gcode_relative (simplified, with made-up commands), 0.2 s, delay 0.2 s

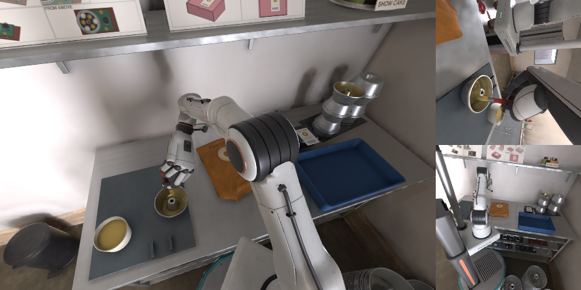R 225 511 1040, -56 43 -70, -63 -78 2, 7, tips 21 52 176, 34 82 177, 9 80 178, -14 61 79, -31 60 72. Base. Head 26 50. Camera 10 193 1645, 58 28 -77, 44 -90 0

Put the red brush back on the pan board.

G91 G1 X-11.4 Y-11.6 Z15.5 A-5.2 B-1.3 C0.5 S0.0
